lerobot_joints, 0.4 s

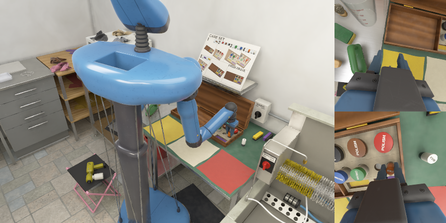R joints 21 6 109 1 -104 -5, 475 -363 914, 19 -5 -98, -27 -96 0, 23. L joints -12 -7 140 2 -99 -3, 443 129 1026, 54 -16 -83, -28 -96 0, 44. Torso joints 722. Base. Camera -844 -687 1949, 70 44 -56, 53 -85 0
{"right_j1.pos": 21.2, "right_j2.pos": 6.3, "right_j3.pos": 109.1, "right_j4.pos": 1.1, "right_j5.pos": -104.2, "right_j6.pos": -5.0, "right_grip.pos": 25, "left_j1.pos": -12.3, "left_j2.pos": -7.3, "left_j3.pos": 140.3, "left_j4.pos": 2.2, "left_j5.pos": -98.8, "left_j6.pos": -2.8, "left_grip.pos": 47, "t1.pos": 721.9, "forward.pos": 0.0, "left.pos": 0.0, "turn_left.pos": 0.0}

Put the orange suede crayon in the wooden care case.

{"right_j1.pos": 21.1, "right_j2.pos": 6.2, "right_j3.pos": 109.2, "right_j4.pos": 1.1, "right_j5.pos": -104.1, "right_j6.pos": -4.9, "right_grip.pos": 45, "left_j1.pos": -12.3, "left_j2.pos": -7.3, "left_j3.pos": 140.3, "left_j4.pos": 2.2, "left_j5.pos": -98.9, "left_j6.pos": -2.8, "left_grip.pos": 47, "t1.pos": 721.8, "forward.pos": -0.2, "left.pos": 0.0, "turn_left.pos": 0.0}
